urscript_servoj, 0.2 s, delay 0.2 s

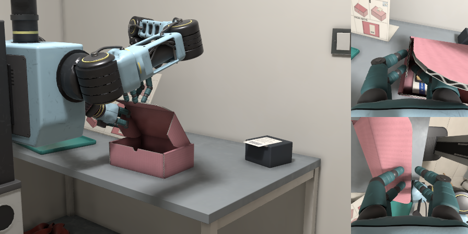R joints 107 12 -93 79 -66 97 67, 444 2 240, -16 0 -99, -99 -1 16, 20, tips 18 -18 131, 19 18 131, -19 18 131, -19 -17 131. L joints 100 31 -124 131 -164 91 36, 495 105 147, 90 7 -42, 11 -99 8, 7, tips 19 12 129, 19 -11 130, -19 -13 130, -19 11 129. Torso joints 648. Base. Camera -656 -1004 485, 78 60 -20, 61 -79 0
servoj([1.8610, 0.2165, -1.6266, 1.3869, -1.1463, 1.6871, 1.1744]) # right
rq_move(209) # right
set_thumb([0.018, -0.018, 0.131]) # right
set_index([0.019, 0.018, 0.131]) # right
set_middle([-0.019, 0.018, 0.131]) # right
set_ring([-0.019, -0.017, 0.131]) # right
servoj([1.7533, 0.5393, -2.1631, 2.2925, -2.8570, 1.5909, 0.6265]) # left
rq_move(240) # left
set_thumb([0.019, 0.012, 0.129]) # left
set_index([0.019, -0.011, 0.130]) # left
set_middle([-0.019, -0.013, 0.130]) # left
set_ring([-0.019, 0.011, 0.129]) # left
set_torso([0.648])
set_base([0.000, 0.000, 0.0000])

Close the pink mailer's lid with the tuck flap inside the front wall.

servoj([1.8602, 0.2144, -1.6272, 1.3849, -1.1463, 1.6877, 1.1735]) # right
rq_move(208) # right
set_ring([-0.019, -0.018, 0.131]) # right
servoj([1.7897, 0.6300, -2.1455, 2.4438, -2.7862, 1.6990, 0.6276]) # left
rq_move(206) # left
set_thumb([0.019, 0.019, 0.130]) # left
set_index([0.019, -0.019, 0.131]) # left
set_middle([-0.019, -0.022, 0.131]) # left
set_ring([-0.019, 0.018, 0.130]) # left
set_base([0.000, 0.000, 0.0004])
